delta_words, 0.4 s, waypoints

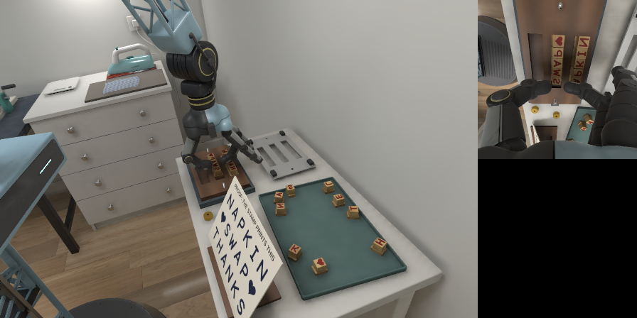R -112 445 631, 2 100 3, 95 -3 31, 21, tips 0 -23 158, 30 105 171, 0 21 161, -30 107 171. Base. Camera 502, -7 57 82, 99 12 0

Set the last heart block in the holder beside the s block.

R right 41 up 21 near 20 tipaway 0 close 2t500501500i500518487m500500500r500512491 B500500500
